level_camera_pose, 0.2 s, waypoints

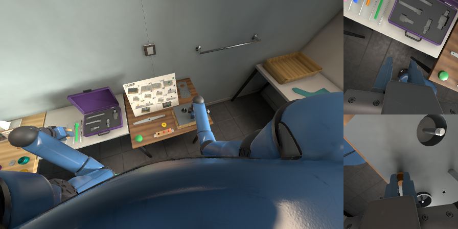R 170 854 429, 0 100 0, 12 0 99, 11. L -568 619 193, -18 94 29, 85 0 52, 31. Base. Camera 951, 0 89 47, 100 0 0
R543714357500600500512500599011 L358655298482594529585500552031 B500500500

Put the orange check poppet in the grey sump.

R543715357500600500512500599000
